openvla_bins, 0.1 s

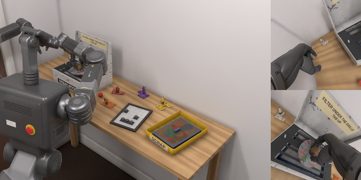R -331 -146 2007, 0 84 54, 66 -41 63, 37, tips 15 19 125, 24 72 125, 6 72 126, -10 42 57, -22 41 52. L -568 -246 2109, 0 84 53, -52 46 -73, 23, tips 15 -21 124, 15 -73 125, 6 -43 74, -10 -40 66, -22 -39 60. Base. Camera 1087, 1 -84 -54

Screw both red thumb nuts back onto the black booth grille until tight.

128 123 125 128 128 128 155 128 127 128 128 129 128 128 130 128 128 128 129 128 128 129 128 128 128 128 128 128 60 128 128 128 128 128 128 128 128 128 128 128 128 128 128 128 128 128 128
